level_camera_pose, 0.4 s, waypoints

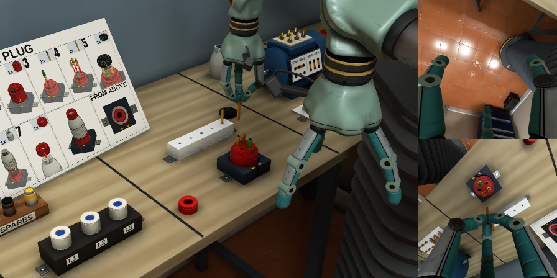R 78 557 1083, 0 100 0, -90 0 43, 3, tips 0 -8 145, 8 5 145, -9 5 145. L 168 424 589, 0 100 0, -7 0 100, 142, tips 0 82 147, 71 -41 147, -71 -41 147. Camera 729, 1 53 85, 100 -2 0
R520639521500600500410500543003t500500500i500500500m500500500 L542606397500600500493500600142t500500500i500500500m500500500

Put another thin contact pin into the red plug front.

R526647512500600500412500548000t500512493i484491489m517491489
